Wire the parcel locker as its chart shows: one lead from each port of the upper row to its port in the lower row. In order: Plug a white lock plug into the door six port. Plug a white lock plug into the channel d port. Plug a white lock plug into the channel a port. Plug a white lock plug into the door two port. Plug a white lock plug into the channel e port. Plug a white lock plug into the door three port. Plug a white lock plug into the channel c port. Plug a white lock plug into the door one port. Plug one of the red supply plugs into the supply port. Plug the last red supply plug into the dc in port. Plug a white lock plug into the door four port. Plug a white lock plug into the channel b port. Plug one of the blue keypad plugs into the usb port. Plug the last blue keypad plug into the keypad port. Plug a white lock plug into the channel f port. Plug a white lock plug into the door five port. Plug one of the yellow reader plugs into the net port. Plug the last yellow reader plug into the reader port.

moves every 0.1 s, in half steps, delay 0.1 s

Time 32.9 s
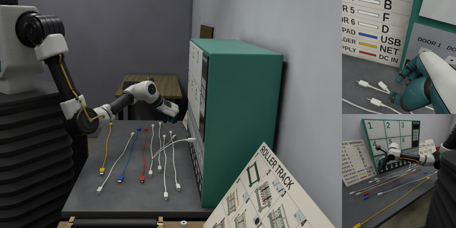C517 R501617616501586551600500499010t515529624i515565625m506544574r490540566l479539559e420593535

R511526512518534498500
R511530512519534496500
R508536512518532495500
R506548508514524495500
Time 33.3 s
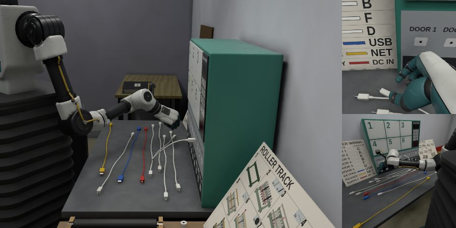C517 R504624618516578560597500475010t515529625i515565625m506544574r490540566l479539559e413596541

R503554508511516498500
R501536504504508499500
hold
hold
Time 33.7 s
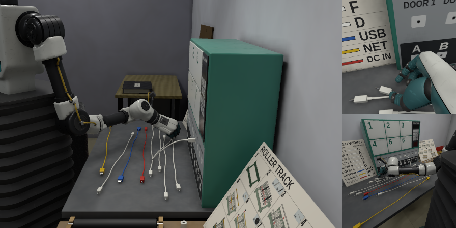C517 R505632619521576562595500468010t515529625i515565625m506544574r490540566l479539559e411596544

hold
R504508519t500504499i500498499
R508522536t500508498i501493498m500500499r500500498l500500499
R507528534t500503500i500498500m499500500r499500500l501500500
R502528518t501506498i501495499m500500498r500500499l500500499
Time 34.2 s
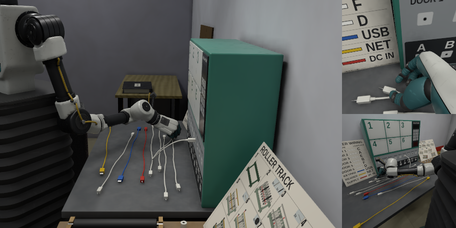C517 R506635624521576562595500468003t515534623i516561624m507544574r490540565l478539559e412596550

R499516506t501511497i501491497m500500497r500500497l500500497
Rt500496501i500502501m500500501r500500501l500500501
R497502499t499496501
Rt499501500i500498500m500500501r500500501l501500501
